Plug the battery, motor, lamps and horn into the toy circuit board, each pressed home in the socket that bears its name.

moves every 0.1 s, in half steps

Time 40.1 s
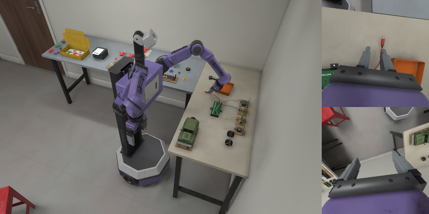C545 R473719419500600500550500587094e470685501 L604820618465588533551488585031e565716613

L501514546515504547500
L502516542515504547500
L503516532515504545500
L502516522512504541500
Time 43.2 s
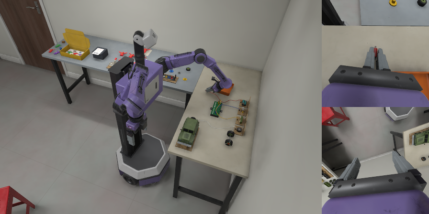C545 R473719419500600500550500587094e470685501 L601827628445573541558497582012e570728613

L507446435478494458500
L509458429478494458500
L510464425476494458500
L510472425476494458500
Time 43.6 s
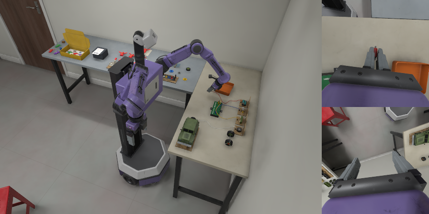C545 R473719419500600500550500587094e470685501 L602819617464588529554495584012e563713617

L512476422476492458500
L512482422476492458500
L512484422476492458500
L512488422476494458500
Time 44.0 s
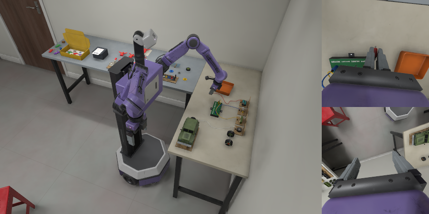C545 R473719419500600500550500587094e470685501 L604816605485598515549494587012e556704618

L512492422476494458500e468464501
L512498422478494458500e473470491
L512502422478494458500e476474478
L514506424476494458500e478476460
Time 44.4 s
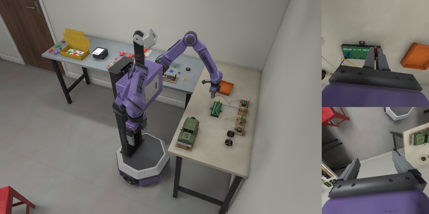C545 R473719419500600500550500587094e470685501 L606815592508600503545494589012e551698617

L516508424476494458500e480480442
L516514426476494458500
L519520430476494458500
L518528438475494456500
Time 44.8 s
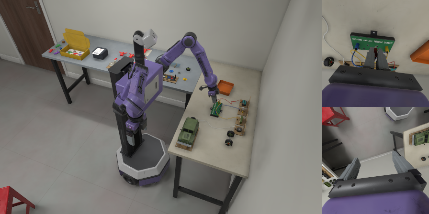C545 R473719419500600500550500587094e470685501 L608817580531595491540496591012e548696606

L519532450476494458500
L515532466478494460500
L510526481480494466500
L505516493487496475500
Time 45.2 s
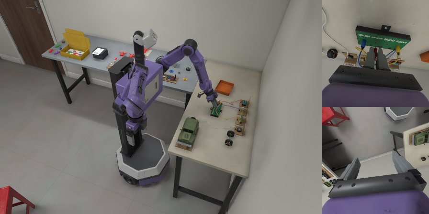C545 R473719419500600500550500587094e470685501 L611822573551584480537499593012e547700587

hold
hold
hold
hold
hold
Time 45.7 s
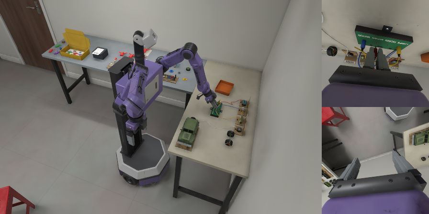C545 R473719419500600500550500587094e470685501 L611823573556580479536500593012e547702582

L502506500
L502512500
L502518502
L502520502
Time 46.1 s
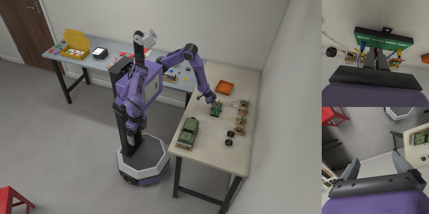C545 R473719419500600500550500587094e470685501 L611824573556580479536500593012e548703582

L500520502
L500518500
L500518500
L500518500
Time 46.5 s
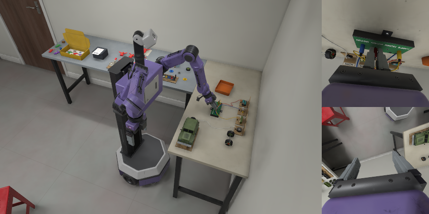C545 R472719419500600500550500587094e470685501 L612827573557579478536500593012e549706580

L500522500
L500524502
L500522502
hold
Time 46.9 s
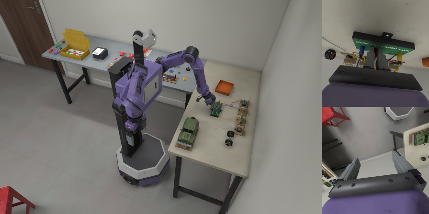C545 R472719419500600500550500587094e470685501 L612828573558578478536500593012e550707579

hold
hold
L500508502
L500498502
L500496502
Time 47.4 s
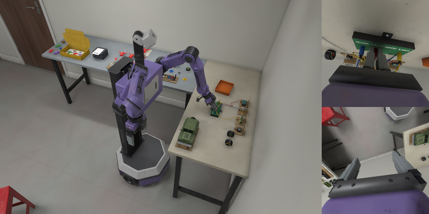C545 R472719419500600500550500587094e470685501 L612828573557579478536500593012e550707579

hold
L500496502500500500500
hold
hold
hold
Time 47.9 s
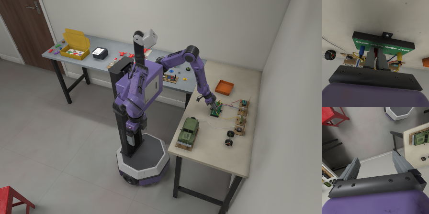C545 R473719419500600500550500587094e470685501 L612828573556580478536500593012e550706581

L500500500500500500500
hold
hold
hold
L500500500500500500516
